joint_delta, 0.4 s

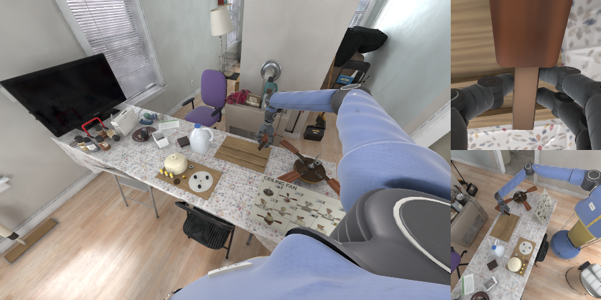R joints 81 53 -109 63 -66 9 -109, 809 -641 878, -4 4 -100, -85 -52 1, 22, tips 0 -23 176, 15 21 178, -15 21 178. Torso joints 883. Base. Head -23 46. Camera 132 -41 1700, 64 -27 -72, -39 -92 0

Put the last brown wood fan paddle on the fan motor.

R506566497502499508496485t500524490i500482493m500481493 B500500500 E501500
